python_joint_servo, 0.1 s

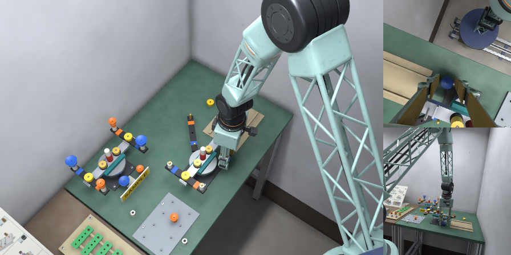R joints 20 36 130 1 14 -36, 574 -195 42, 0 0 -100, -26 97 0, 54. Torso joints 150. Base. Camera 240 432 1312, 34 -43 -84, -80 -60 -1
arm.servo_j([0.347, 0.633, 2.266, 0.012, 0.243, -0.620])
arm.gripper.move(0.054)
torso.move(0.150)
base.move(0.000, 0.000, 0.000)

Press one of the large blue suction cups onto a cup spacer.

arm.servo_j([0.346, 0.632, 2.267, 0.012, 0.241, -0.620])
